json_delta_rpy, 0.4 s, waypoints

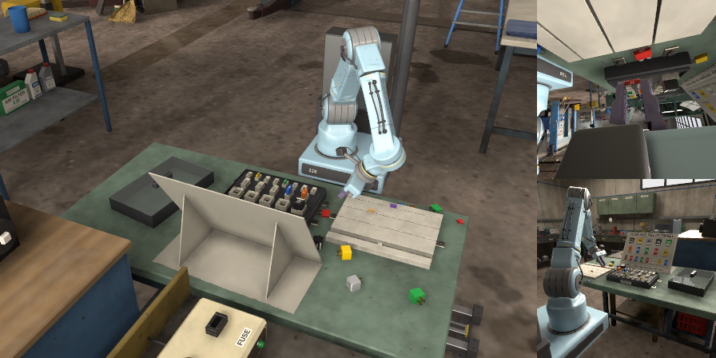R 477 152 77, -1 -57 -82, 100 0 -1, 18. Base. Camera 1688 454 941, -76 -34 -56, -41 91 -1

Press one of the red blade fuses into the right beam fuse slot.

{"arm": {"position": {"x": -12.9, "y": -108.2, "z": 31.4}, "rotation": {"roll": 25.8, "pitch": 0.3, "yaw": -0.7}, "grip": 0.00}, "base": {"forward": 0.0, "left": 0.3, "turn_left": 0.0}}
